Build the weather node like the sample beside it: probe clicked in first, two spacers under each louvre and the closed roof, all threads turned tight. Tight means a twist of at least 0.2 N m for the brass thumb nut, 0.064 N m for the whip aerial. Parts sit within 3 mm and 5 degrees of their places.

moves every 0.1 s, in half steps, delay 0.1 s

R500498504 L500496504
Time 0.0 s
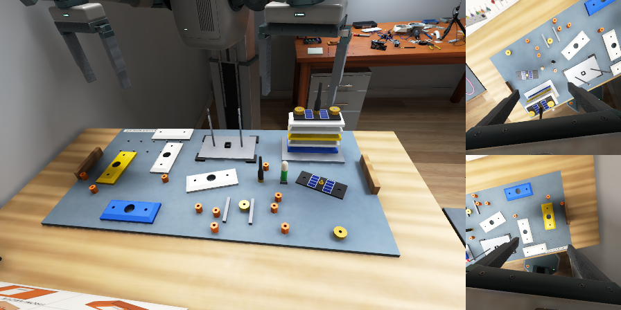C540 R414558400500600500414500551128e364502469 L528563369500600500414500551128e589479428

B500503502
B501510507
L500498502 B503521515
B504532522
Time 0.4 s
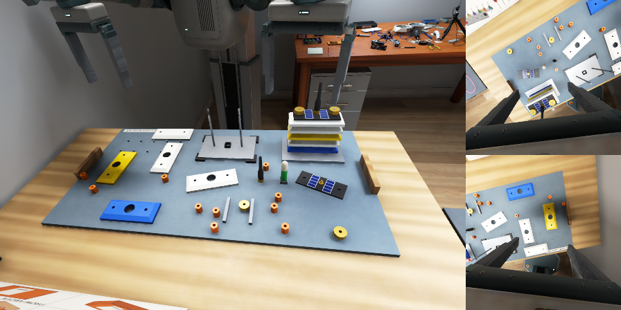C540 R417558399500600500413500550128e366502467 L532562369500600500413500549128e591479428

B505542529
B505551535
B506557540
B506561542
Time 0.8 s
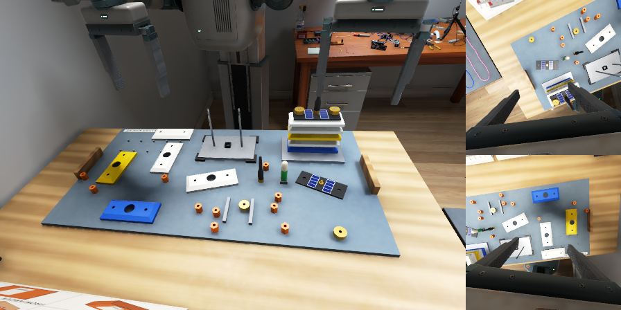C540 R445559383500600500409500542128e385502449 L562563363500600500409500542128e612479427

B506563544
B505564545
B505563544
B505560542
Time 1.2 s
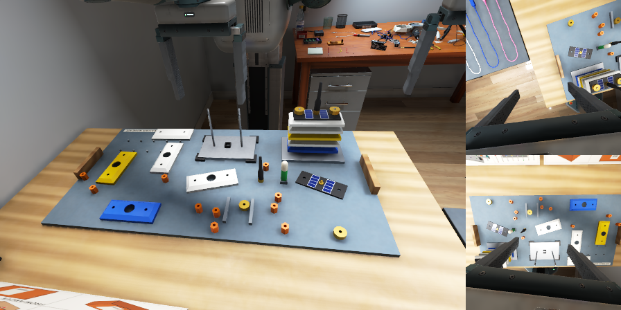C540 R488559365500600500405500530128e419502423 L606563360500600500405500530128e647479430

B505555538
B505547534
B505539528
B504529521
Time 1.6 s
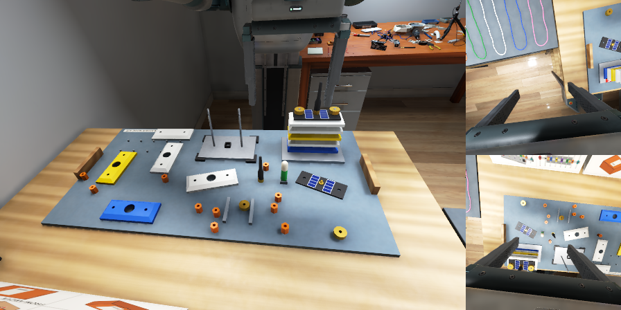C540 R525558355499600500402499520128e451502405 L643563362499600500402499520128e678479436

B502519513
hold
hold
hold
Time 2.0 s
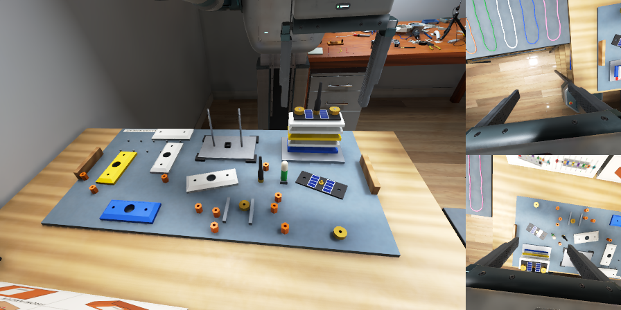C540 R536558352499600500401499517128e464502398 L654563363499600500401499516128e689479440

R497498501
hold
hold
R501498503
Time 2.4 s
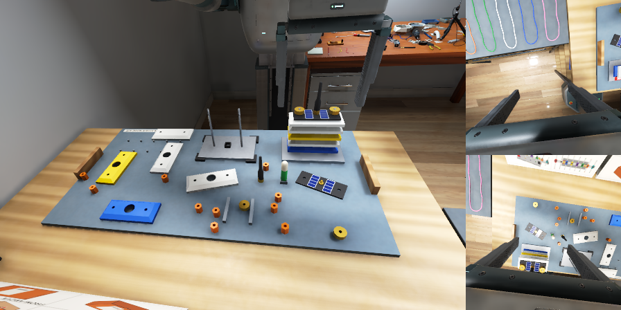C540 R535558352500600500401500517128e464502398 L653563364500600500401500517128e689479440

hold
hold
hold
hold
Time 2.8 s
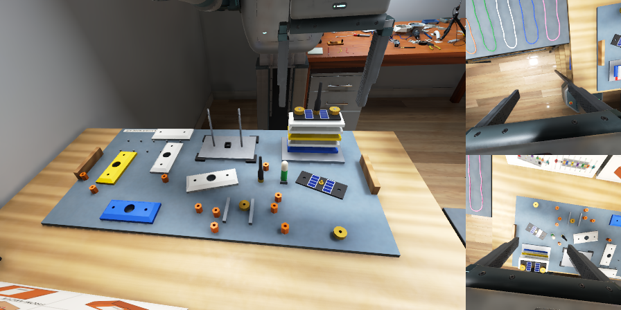C540 R535558352500600500401500517128e464502398 L653563364500600500401500516128e689479440

hold
hold
hold
E492499
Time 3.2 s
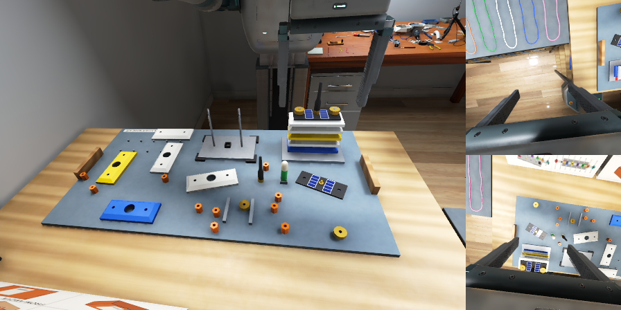C540 R535558352500600500401500517128e464502398 L653563363500600500401500517128e689479440

E468497
E434493
E402489
E382487
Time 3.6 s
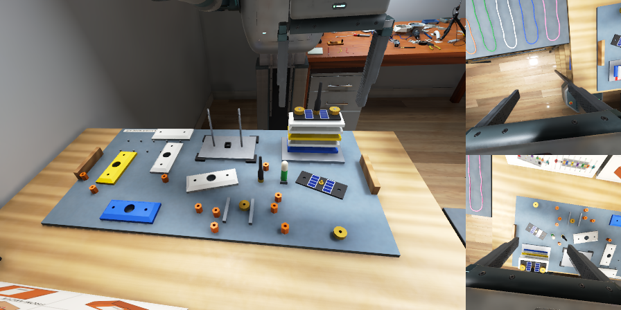C540 R535558352500600500401500517128e464502398 L653563364500600500401500517128e689479440

E382487
E400489
E434493
hold
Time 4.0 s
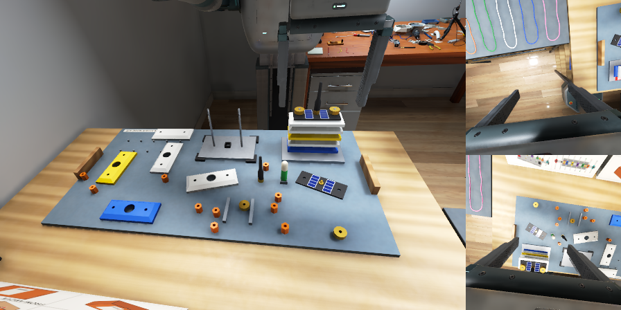C540 R535558352500600500401500517128e464502398 L653563364500600500401500517128e689479440

hold
hold
hold
hold
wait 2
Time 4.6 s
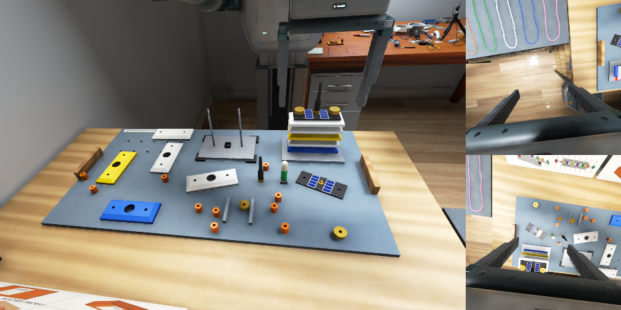C540 R535558352500600500401500517128e464502398 L653563364500600500401500517128e689479440

hold
L500496504
L504496505
L507496508
L511494511498500501500
L513494512
L517494515499500503500e510506515
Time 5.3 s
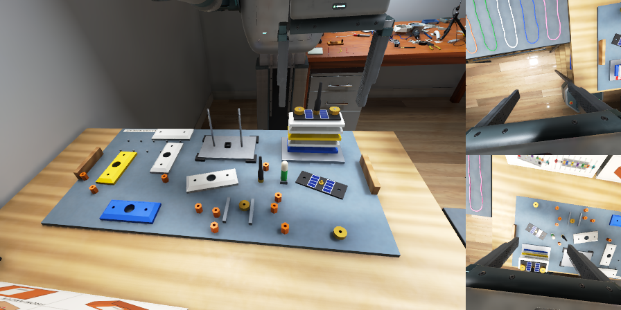C540 R535558352500600500401500517128e464502398 L655563364500600500401500516128e690480441

L521494515499500503500e512506519
L523494519497500503500e513508523
L523494521
L524496523497500503500
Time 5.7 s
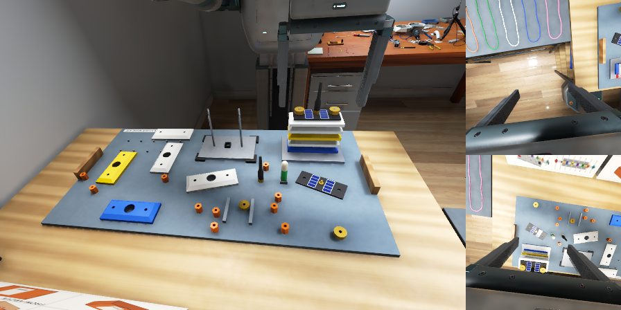C540 R535558352500600500401500517128e464502398 L658562366498600499401498516128e692481444

L527498524e519522527
L527498524498502505500e520524529
L525502527498502505500e521526531
L521502526498504507500e522532530
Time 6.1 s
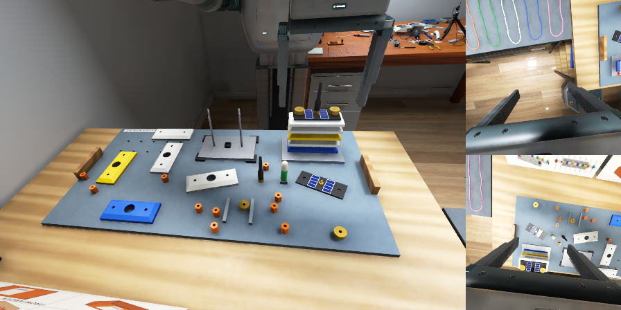C540 R535558352500600500401500517128e464502398 L662562370496600497402496517128e696485450

L519506527498504507500e522536530
L517508526497506508500e522540528
L512512525497506508500
L508514525497508508500
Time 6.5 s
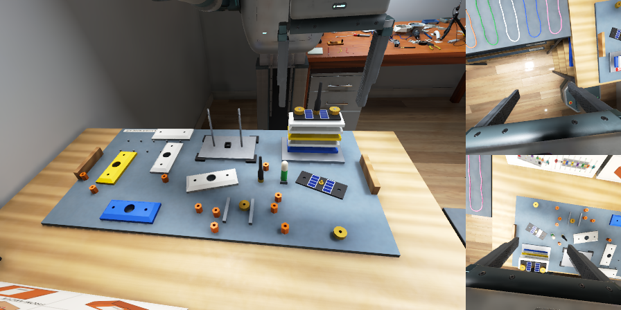C540 R535558352500600500401500517128e464502398 L666563373491600496402492520128e700491456

L503516525497510510500
L498518522497512510500
L490520519497514510500e518562512
L484522515495514510500e516566507
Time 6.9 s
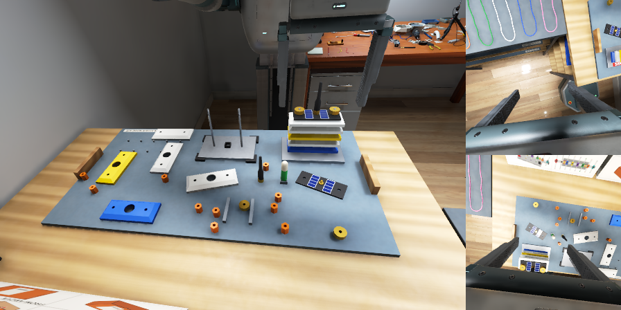C540 R535558352500600500401500517128e464502398 L667566376485599495404487525128e703499460

L477522511495516510500e514570503
L472522507495518510500e511572496
L465522503495522510500e508574488
L457520500495524510500e506582478
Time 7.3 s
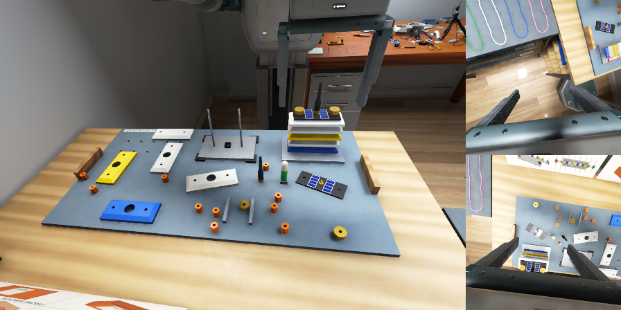C540 R535558352500600500401500517128e464502398 L663570377479598494407482534128e705508462

L451518496494526511500e504580471
L443514492493528509500
L439510487492528507500
Re506502500 L434506485492530507500e489566451
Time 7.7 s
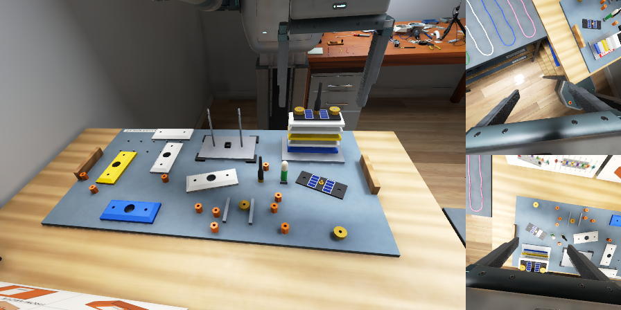C540 R535558352500600500401500517128e464502398 L656573376473596494414479547128e706519459

L431502484491532506500e485560446
L427498479491534506500e483554440
L424494476489536504500e479544435
L421492475490536502500e474540429
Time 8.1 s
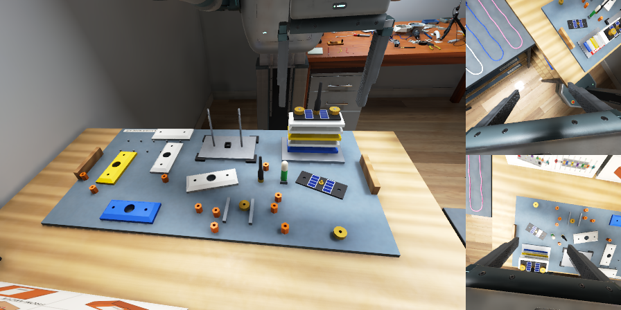C540 R535558352500600500401500517128e464502398 L645574373469595495425478562128e704528452

L421488473489536500500e471532426
L418488472489536500500e467524423
L417490468491538499500e463518418
L414492467491540499500e457514414
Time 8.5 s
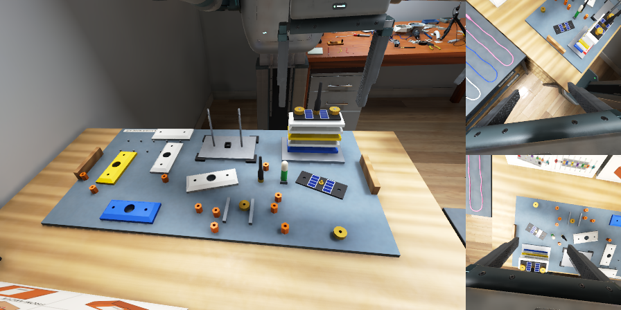C540 R535558352500600500401500517128e464502398 L633573368468595496439482577128e700533441

L411492466493540498500e451506408
L409492465494540496500e446498405
L409492465493540494500e441490405
L411492464494540491500e437486406
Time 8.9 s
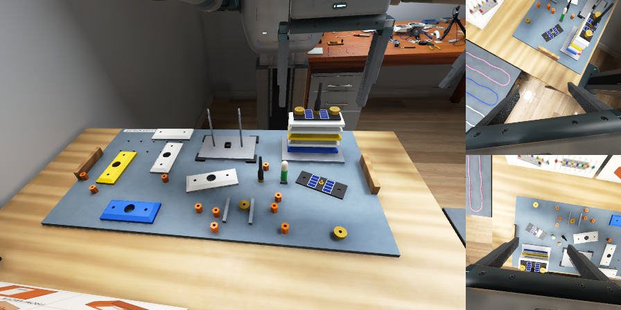C540 R535558352500600500401500517128e464502398 L619572363468595500457485589128e693534427

L415490465494540491500e438476413
L418490468494538490500e435470416
L424488470493536488500e435464422
L429486472492534486500e435458427
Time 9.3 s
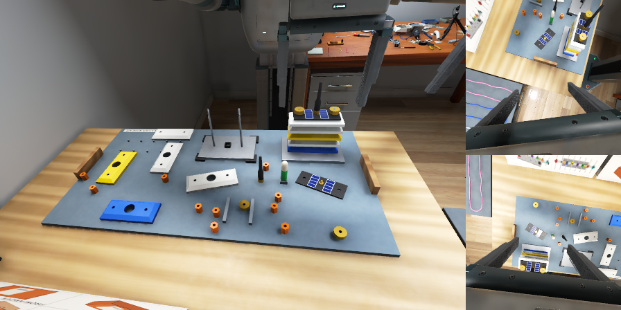C540 R535558352500600500401500517128e464502398 L608571357472596504474489596128e684531413

Re506506498 L436482474494532485500e435454433
Re506506498 L443480475494530485500e436452441
L448478477494528485500e438448447
L456480481493526483500e440452452
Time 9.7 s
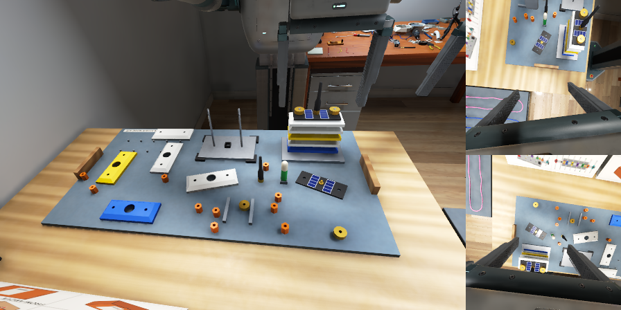C540 R535558352500600500401500517128e464502398 L597569353481598505492493599128e674524402

L461480483493522483500e449452462
L466478483492520486500e450456466
L471478486493518488500e454460471
L475480486493516488500e458462476
